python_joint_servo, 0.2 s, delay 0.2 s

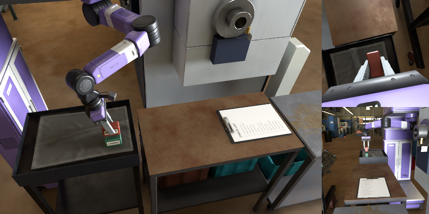R joints 55 97 98 93 91 94 32, 301 -547 166, 26 0 -97, 0 -100 0, 36. Torso joints 361. Camera 363 -1232 938, 15 69 -70, 98 -21 1
arm.servo_j([0.967, 1.697, 1.711, 1.619, 1.588, 1.648, 0.565])
arm.gripper.move(0.036)
torso.move(0.361)

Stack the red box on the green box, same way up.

arm.servo_j([0.964, 1.697, 1.713, 1.622, 1.589, 1.647, 0.565])
arm.gripper.move(0.031)
